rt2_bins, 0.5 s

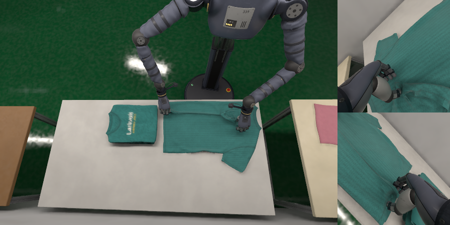R 448 -325 837, 0 1 -100, 91 41 0, 35, tips 15 22 124, 21 72 125, 4 72 125, -13 72 121, -28 74 109. L 479 172 841, -13 -2 -99, -98 -14 13, 35, tips 15 -22 124, 21 -72 125, 4 -72 125, -12 -72 122, -28 -75 109. Base. Camera 909 -145 2107, -32 -12 -94, -19 98 -6

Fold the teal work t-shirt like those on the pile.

0 140 134 180 131 118 134 161 128 128 128 128 128 128 128 128 128 128 128 128 128 128 128 146 130 192 130 110 126 162 128 128 128 128 128 128 128 128 128 128 128 128 128 128 128 128 128 128
